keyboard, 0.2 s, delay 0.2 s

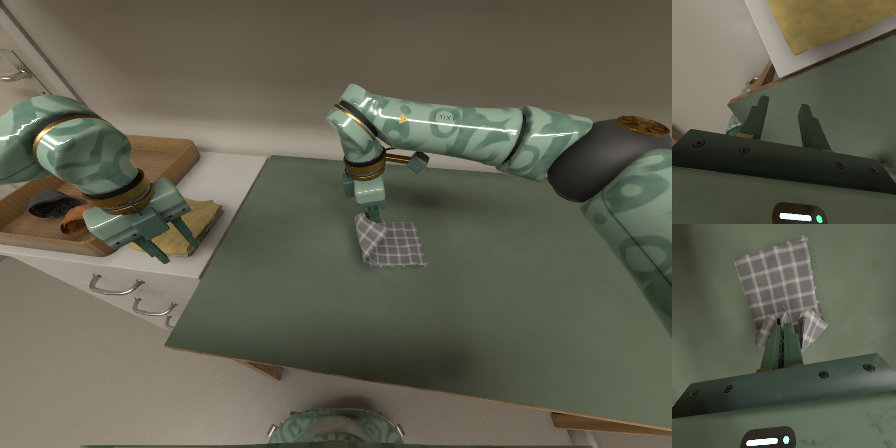R 82 354 318, 24 97 -1, -2 -1 -100, 3. L -292 343 230, 1 100 -1, 69 1 72, 40. Base. Head 0 50. Camera 1254, 0 77 64, 100 0 0

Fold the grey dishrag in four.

R> a1 x3
